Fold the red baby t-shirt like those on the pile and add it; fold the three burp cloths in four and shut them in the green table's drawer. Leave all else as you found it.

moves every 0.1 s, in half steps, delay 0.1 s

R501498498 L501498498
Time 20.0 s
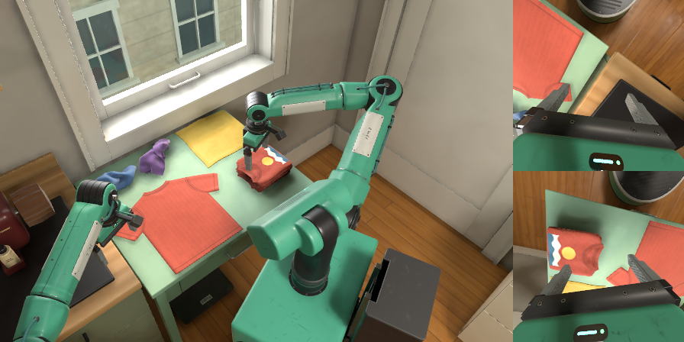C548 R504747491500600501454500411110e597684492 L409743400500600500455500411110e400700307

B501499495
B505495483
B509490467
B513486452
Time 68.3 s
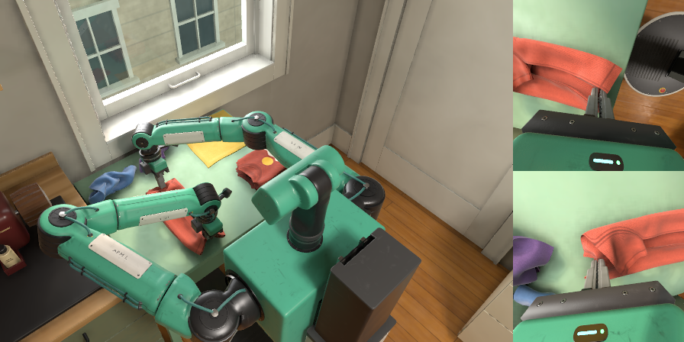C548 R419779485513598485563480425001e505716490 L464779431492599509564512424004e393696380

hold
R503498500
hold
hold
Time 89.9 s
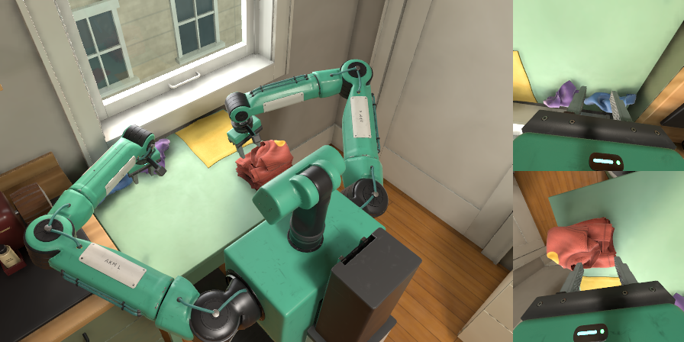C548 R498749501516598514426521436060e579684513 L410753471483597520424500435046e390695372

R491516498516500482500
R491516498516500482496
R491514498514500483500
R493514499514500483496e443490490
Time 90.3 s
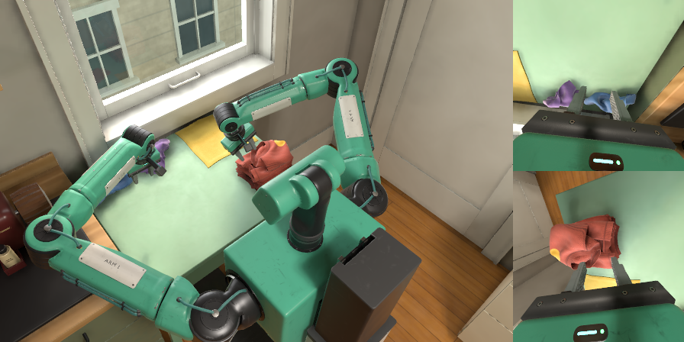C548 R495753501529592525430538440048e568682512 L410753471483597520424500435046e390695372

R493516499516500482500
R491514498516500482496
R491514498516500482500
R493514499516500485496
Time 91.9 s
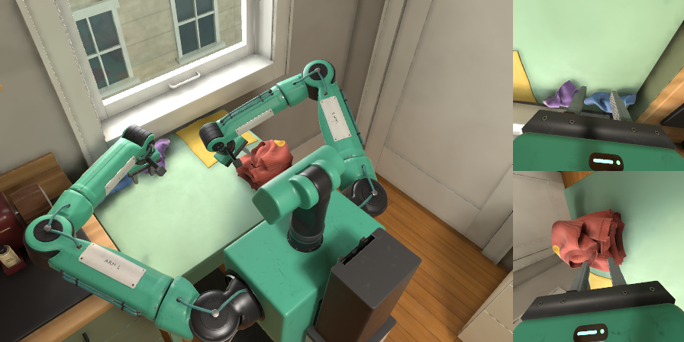C548 R494760502542583536437556447036e552682510 L410753471483597520424500435046e390695371

R511500502486500517500e551506512
R511498502487500515500
R513496500486500517500
R514498502483500520500
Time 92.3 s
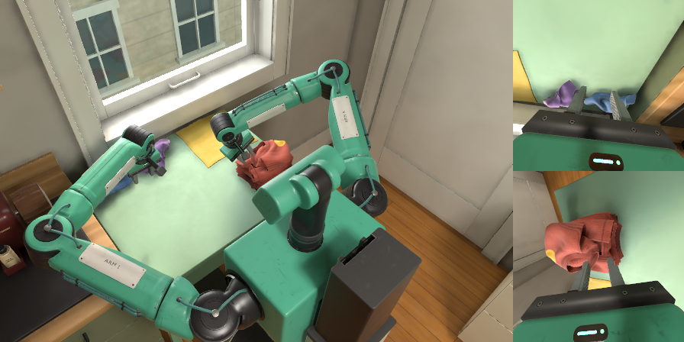C548 R496760503533590528431543442033e563683512 L410753471483597520424500435046e390695371

R515498505482500521497
R513498503484500518500
R511500502487500515500
R507504501491500511500
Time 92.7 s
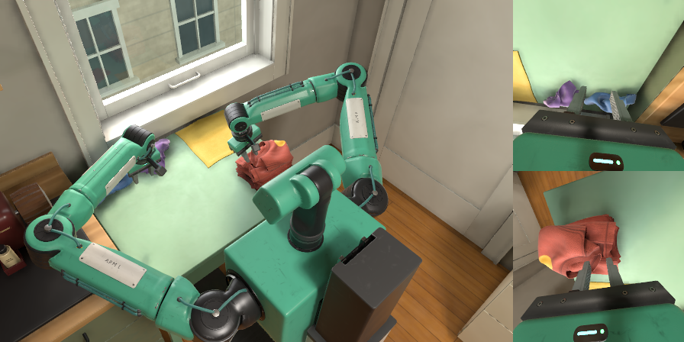C548 R499760504518597515426524437030e577687515 L410753471483597520424500435046e390695371

R507508501493500508500
R507516501495500506500
R506524502498500506500
R503530500497500503500e505512504
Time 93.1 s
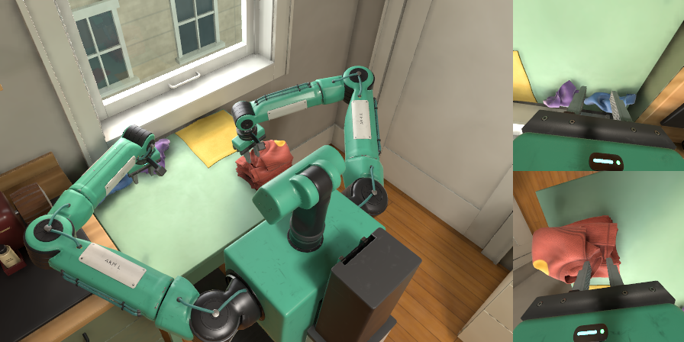C548 R500763504512599510425516436030e583691515 L410753471483597520424500435046e390695371

R501530498497500503500
R501518498
hold
hold
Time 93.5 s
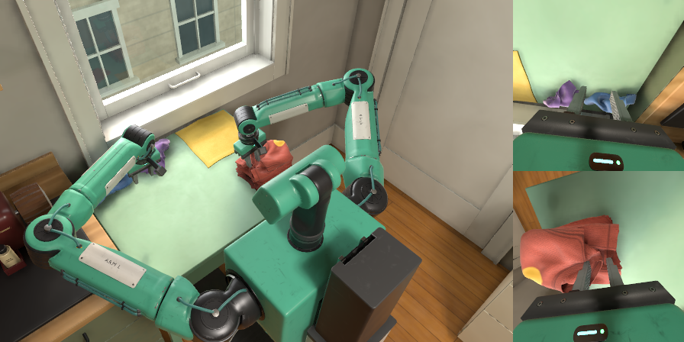C548 R501768505511599509425514436030e584693516 L410753471483597520424500435046e390695372

R501498498500500500490
hold
hold
hold
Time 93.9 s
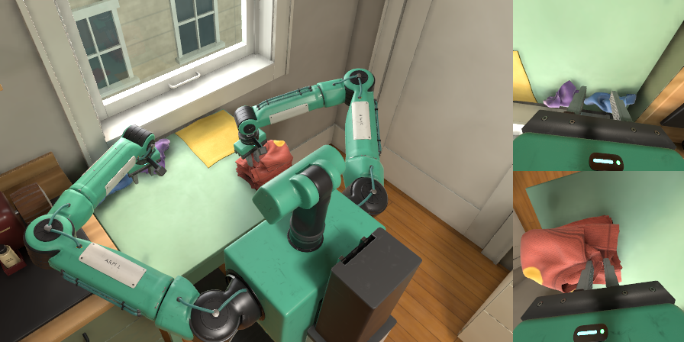C548 R501768505511599509425514436020e584693516 L410753471483597520424500435046e390695372

R500498497500500500490
hold
hold
hold
R501498498500500500495
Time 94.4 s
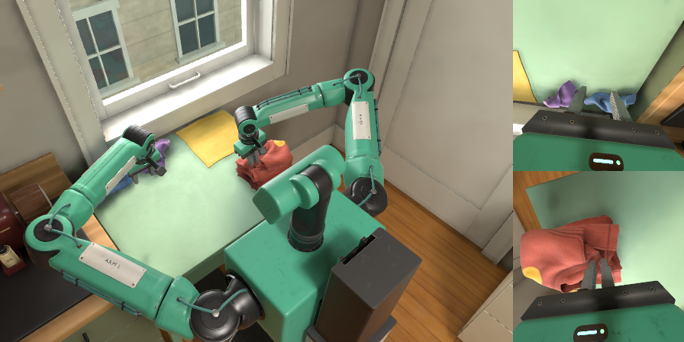C548 R501768505511599509425514436010e584693516 L410753471483597520424500435046e390695372

R501498498500500500495
hold
hold
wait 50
R503484500 L515496495497484495497
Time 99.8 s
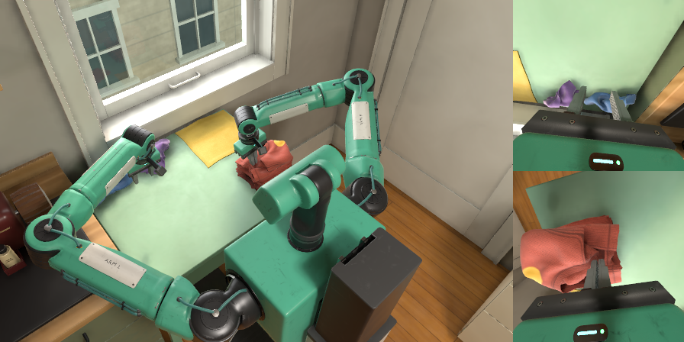C548 R501768505511599509425514436002e584693516 L410753471483597520424500435046e390695372

R507472504499500502500 L528494492495470490500
R510466506 L533492492494466489500
R512466508499500502500 L535492490494466489500
R512468508497500503500 L533494492494464489500
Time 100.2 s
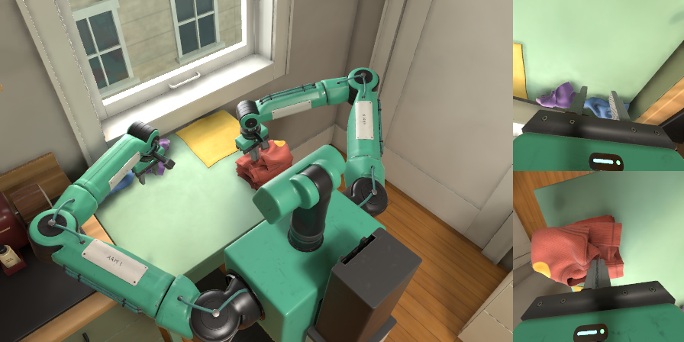C548 R502763506510599508425513436002e587692515 L416752470487598513439502421043e391694374

R513468509 L534496495495464490500
R516468509497500503500 L535494496495464490500
R516468509497500503500 L536494494495464490500
R519468511497500503500e525492492 L537494497497466492500
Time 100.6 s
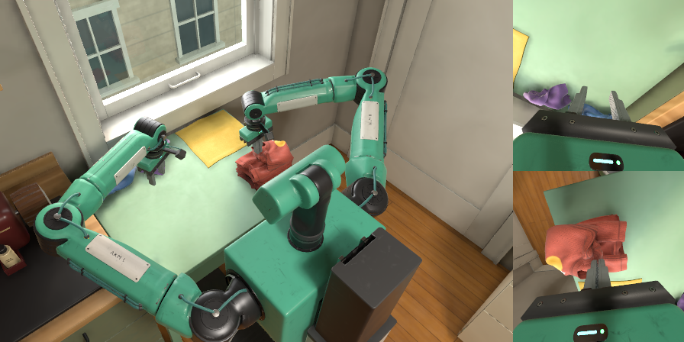C548 R505756508507600506424509435002e593692514 L423751469491599506463502407043e393693378

R519466514496500505500 L535496499497466492497
R523464517496500505500 L534496497497464492497e511494518
R527464518496500505500 L535498499498464493500
R528464519496500505500 L537496500498466496500
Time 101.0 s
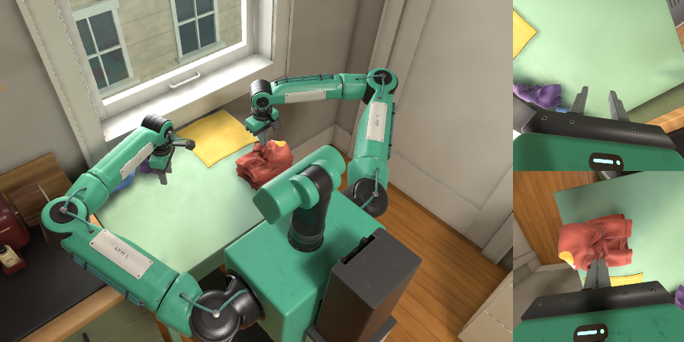C548 R510749512504600503424505435002e600691512 L431751469496600502489501401040e395692382

R530466520495500506500 L537496500498466496500
R530468520495500506500 L536498502498464496500
R530472520496500507500 L534498503500464497500
R528478519495500506500 L536498504500464497500
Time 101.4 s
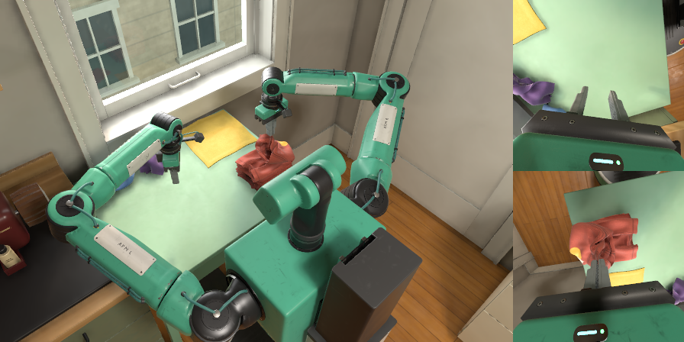C548 R516742517499600499424499435002e608692510 L438751470499600500516500401040e398691386

R527484518495500506500 L537498506500466497497
R524488518495500506500 L539500507501466498500
R524492518495500506500 L539500507500464500500
R527494518495500506500e525506490 L540500508500464500500
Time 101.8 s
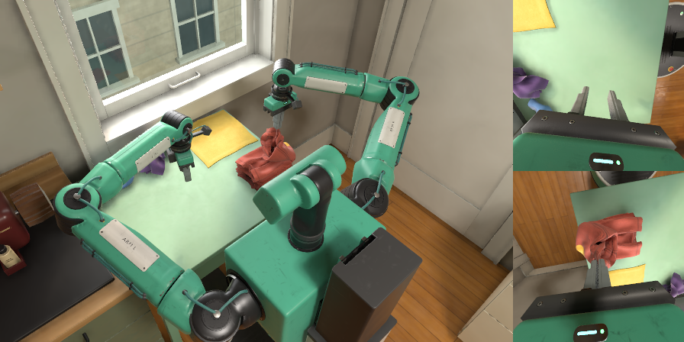C548 R522739522494600495424492435002e616695508 L447751472501600500541500409037e401689390

R527494518493502508500 L542500510500464500500
R525492517493502508500 L543502511500464500500
R524494518493500508500 L542502512500464500497
R523496517493500508500 L542502512502464501500
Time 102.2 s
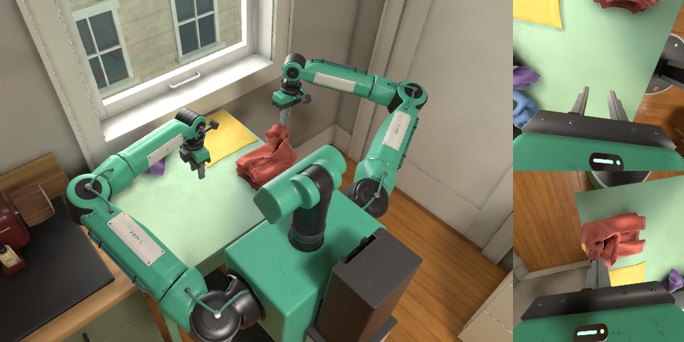C548 R528738526489599490424485436002e622698505 L456751475501600500565499424037e406688396

R522496514496500507500 L542500512502464501500e531486529
R521494513496500507500 L541500514500464500500
R516494512495500506500 L542502515500466500500
R512498508 L539504516500466500500
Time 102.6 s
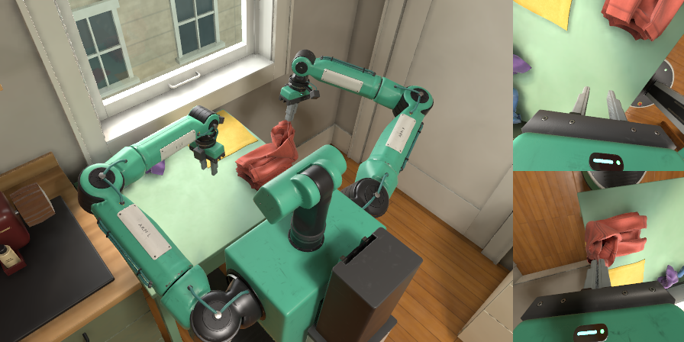C548 R533738530483598486425478437002e627700503 L465752479500600500583500444034e412685401

R509498505497500503500 L537502516502464501497
R506496502 L534502516502466501500
R504496501 L535502517500466500500
R503498500499500502500 L532502517501466498500
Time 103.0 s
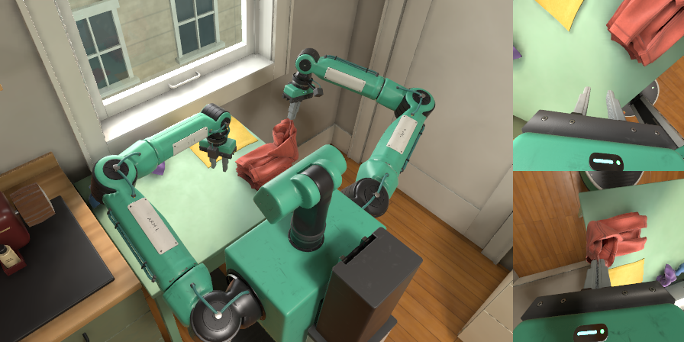C548 R535738532481597484426475437002e628702503 L473753483500600500595500468031e418684407

R503498500 L531504516501468498500
R503498500 L529504515500468500500
R503498500 L528504516500468500500
R503498500499500502500 L528504516502466501500
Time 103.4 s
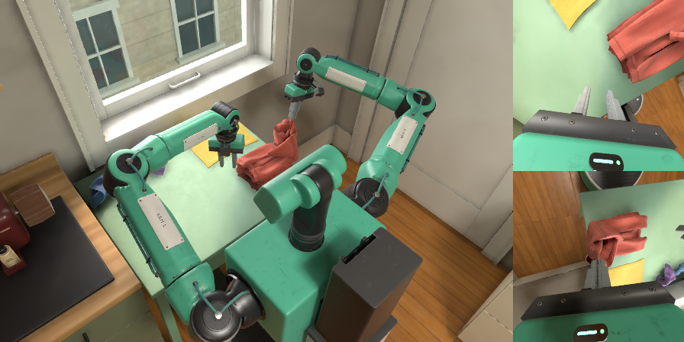C548 R535738532481597483426475438002e629702502 L480754487500600500600500492031e424684412

L528508516502466501500
R501498498 L528508516500468500500
R501498498 L528508516500468500500
R501498498499500502500 L528508516500468500500
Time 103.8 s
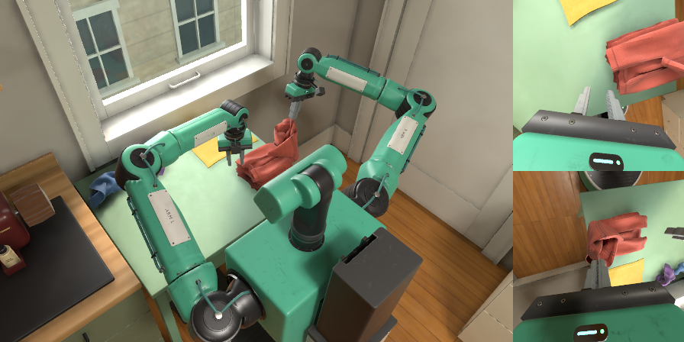C548 R536738533480596483426474438002e629702502 L486756491500600500598500518031e431684417

R501498498 L527508515500468500500
R501500498 L527510515502470501500
R501500498 L525510517502470501497
L525510517501468498500
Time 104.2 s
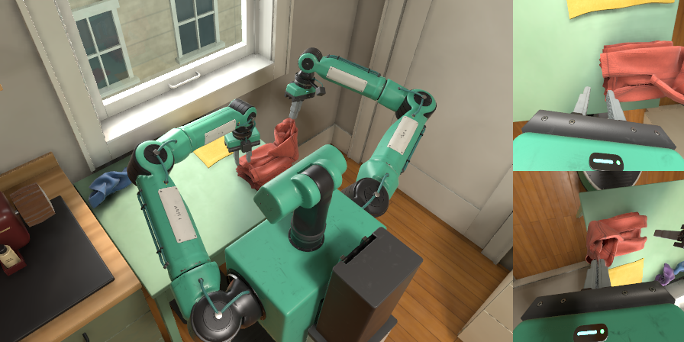C548 R536739533479596482426473438002e629703502 L492759495499600500592501540029e437684421

L525510517501468498500
R500500497 L523510517502470501500
L519510514500472500500
L512506508500482500500
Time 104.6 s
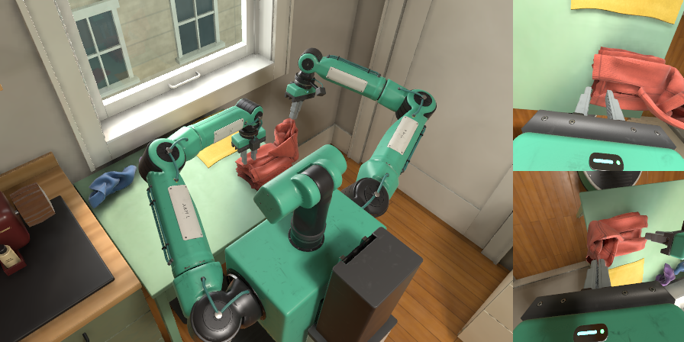C548 R536739533479596482426473438002e629703502 L497761500500600500579500561028e444686424

R500498497
hold
L501498496
hold
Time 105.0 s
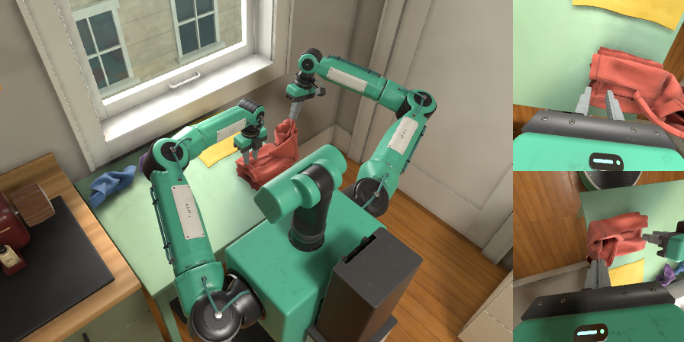C548 R536739533479596482426473438002e629703502 L498762500500600500576500565028e446686425

hold
L501508498
L501518498
L501524498
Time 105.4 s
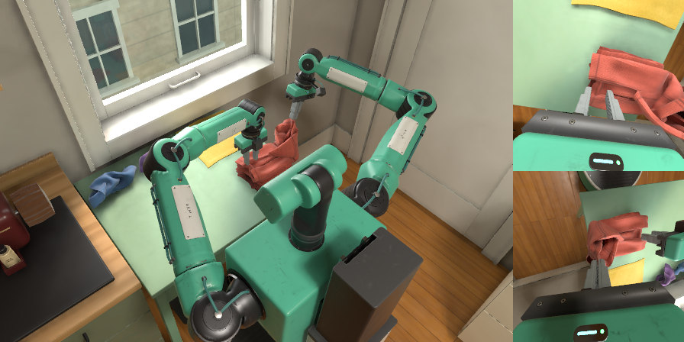C548 R536739533479596482426473438002e629703502 L499763501500600500576500565028e446687426

L503524500
L503524500
L501524498
L501524498
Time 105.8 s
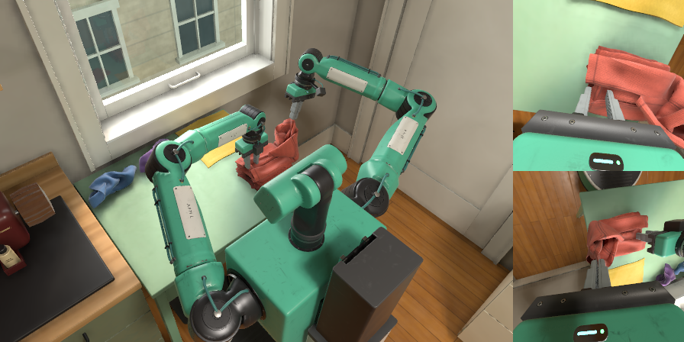C548 R536739533479596482426473438002e629703502 L499769501500600500576500565028e447690427

L501522498
L501512498
hold
hold
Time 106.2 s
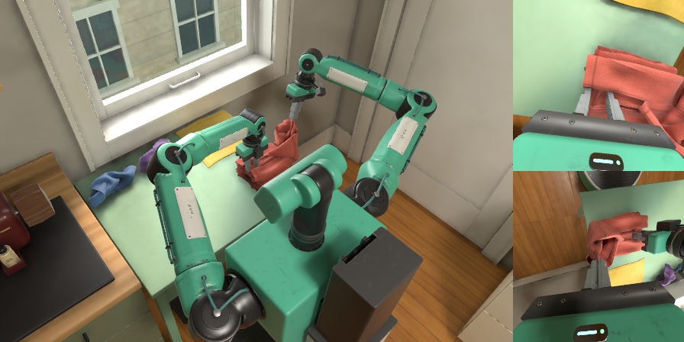C548 R536739533479596482426473438002e629703502 L500773501500600500576500565028e447693428

L500498497500500500492
hold
hold
hold
L500498497500500500491
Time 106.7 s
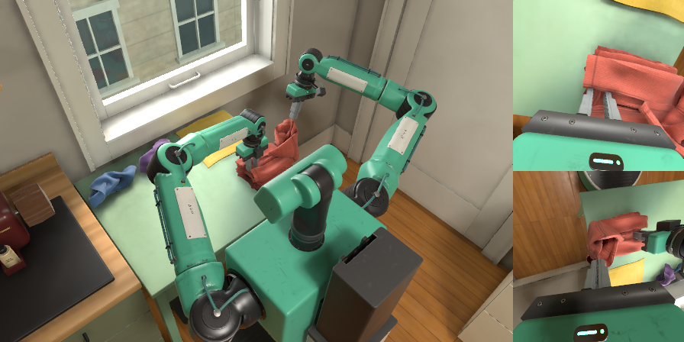C548 R536739533479596482426473438002e629703502 L500773501500600500576500565020e447693428

hold
hold
hold
L500498497501500498494
L500498497501500498494
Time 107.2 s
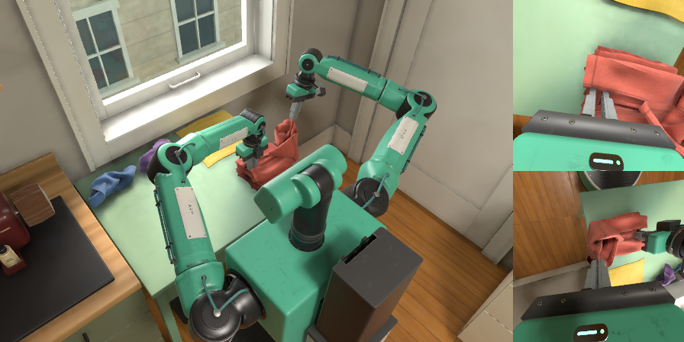C548 R536739533479596482426473438002e629703502 L500773501500600500576500565011e447693428

hold
hold
hold
L500500497502500501490
hold
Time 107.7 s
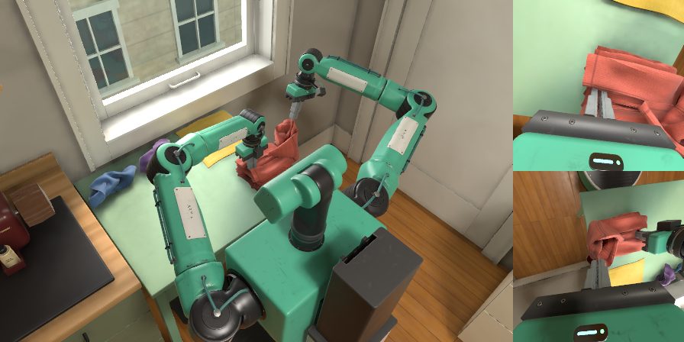C548 R536739533479596482426473438002e629703502 L499773501500600500576500565005e447693427

L500498497500500500500
hold
L500500497
hold
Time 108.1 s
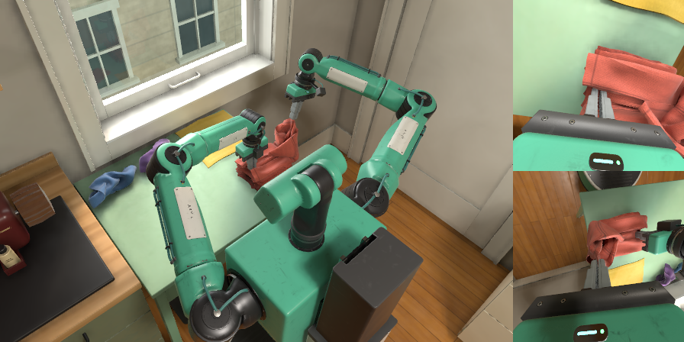C548 R536739533479596482426473438002e629703502 L499773501500600500576500565005e447692427

hold
R510494506 L501476498501500498500
R521492515502498501500 L503454500504498495500
R524490515 L503444500505498494500
R521492513500500500500 L501448496504500495500e495474490
